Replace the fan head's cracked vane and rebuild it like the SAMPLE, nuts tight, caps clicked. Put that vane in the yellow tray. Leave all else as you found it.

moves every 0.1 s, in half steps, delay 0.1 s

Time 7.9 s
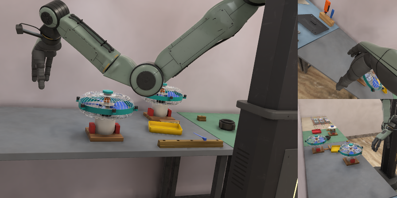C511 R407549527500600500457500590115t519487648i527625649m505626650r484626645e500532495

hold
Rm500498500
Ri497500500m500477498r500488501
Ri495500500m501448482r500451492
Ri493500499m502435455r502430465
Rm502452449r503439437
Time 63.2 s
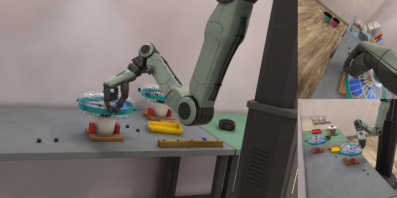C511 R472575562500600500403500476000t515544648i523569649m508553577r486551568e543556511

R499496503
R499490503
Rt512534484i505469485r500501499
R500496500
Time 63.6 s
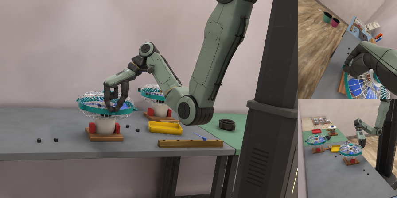C511 R471574562500600500403500476000t516545647i523570649m508554576r486551568e543556512

hold
Rt510528489i504474489m500501499
Rt509521493i503481493m500501497r500501498
Rt507514496i501488496
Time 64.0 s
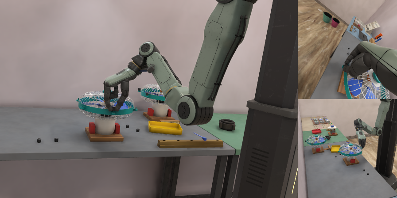C511 R471573562500600500403500476000t519544648i523571650m508554576r486552567e543556512

Rt505507498i499494498
Rt502505498i499496498r500500501
Rt500504499i500496499m500500502
Rt498503499i500496499m500499503r500499503
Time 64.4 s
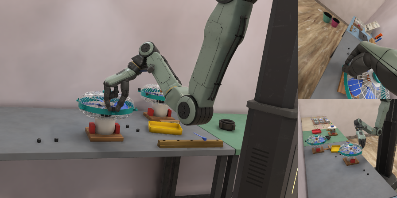C511 R471573562500600500403500476001t522543648i521573650m508555573r486552566e543556512

Rt499503499m500499505r500498503
R500496500t499503499m500499504r500498504
R503486501t500502499i500496499m500499504r500499503
R507476501500502500500i500497499m500500503r500499503
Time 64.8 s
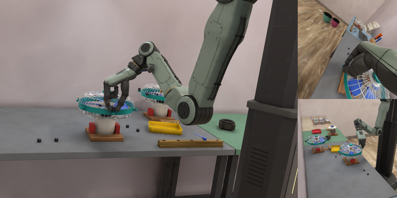C511 R472573562500600500403500476001t521542648i521573650m508553578r486550570e543556512

R529474504503508501500m500500503
R553478508503514501500
R577492516504522503500t500503500r500500501
R590506526505528502500
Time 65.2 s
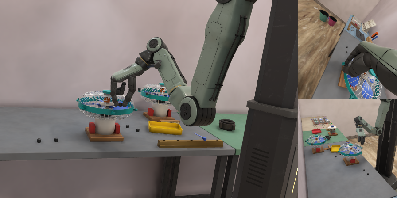C511 R480568564499600501401499484002t520542648i521573650m508553581r486550572e545556511

R592522535507532501500t500504499i501496499
R587534543507532501500m500500499r500500499
R577546550507532501500t500505499i501495499
R570554553508530498500t500505499i500494499m500500498r500501498
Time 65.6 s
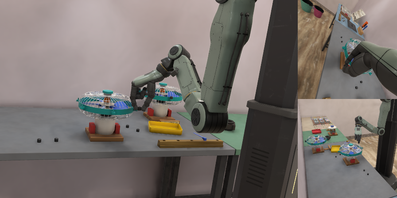C511 R499573572497600507400496508001t520542648i522573650m508553581r486550572e554558501

R563562556506524499500m500500498r500501498
R555568558504516500500t501506498i501494498m500500498r500501498
R548574559504508498500
R541576558
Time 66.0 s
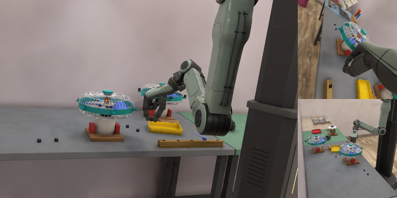C511 R513587585497599510403495523001t519542649i521572650m508553579r486551570e556559496

R533580555
R525580548
R514568533
R507554519
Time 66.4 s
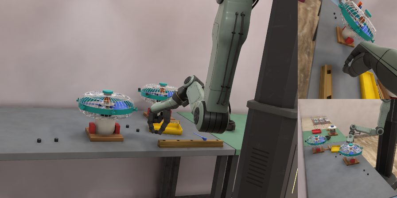C511 R519604596498599510403496524001t520542648i522572650m508553579r486551570e556558502

R502536508
R501522502
R500510500t500505499i500495499
Rt500503500i500497500m500500501r500500501
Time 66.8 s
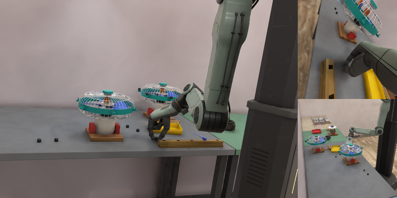C511 R520611598498599511403496524001t519543648i522572650m508553579r486551570e556558504

Ri500496499m500500502r500499502
Rt500503499i501494498
Rt500503499i501495498m500500501
Rt500501500i500499500m500500499r500501499
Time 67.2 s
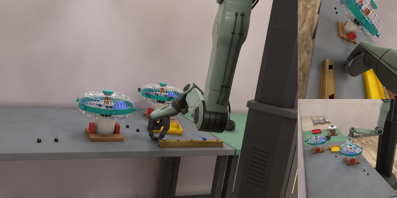C511 R520611598499599511403496524001t519543649i521572650m509553580r486550571e556558503

Rt500500501i500501501
Rt500499500i500501500
Rt500498500i500501500
hold
